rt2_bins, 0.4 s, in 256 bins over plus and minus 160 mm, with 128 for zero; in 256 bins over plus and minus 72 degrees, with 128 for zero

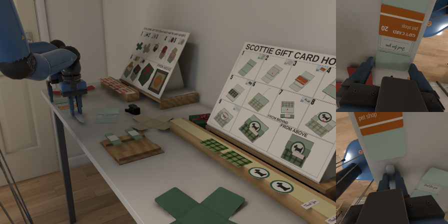R 419 24 21, 0 0 -100, 96 -27 0, 19. L 480 240 20, -1 0 -100, -96 27 1, 94. Base. Camera -162 -1059 452, 67 65 -35, 70 -72 -1

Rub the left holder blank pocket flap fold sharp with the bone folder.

0 128 128 128 128 128 128 231 128 129 125 128 128 128 33 128 128 128
